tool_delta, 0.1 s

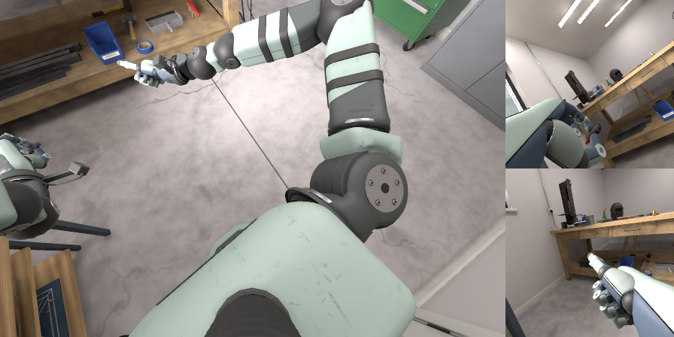R -302 389 395, -71 51 -48, -59 -7 80, 0, tips 55 80 67, 19 34 50, 5 31 48, -10 29 45. L -469 370 214, -36 70 62, 62 68 -40, 1, tips 15 -29 91, 16 -46 91, 5 -38 53, -9 -36 47. Base. Head -40 66. Camera 1192, 0 91 41, 100 0 0

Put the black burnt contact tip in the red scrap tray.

R518501489500500500500t499500500i500504498m500505497r500502497 L505486486500500500499t501494497i501505497r500500500 B500500500
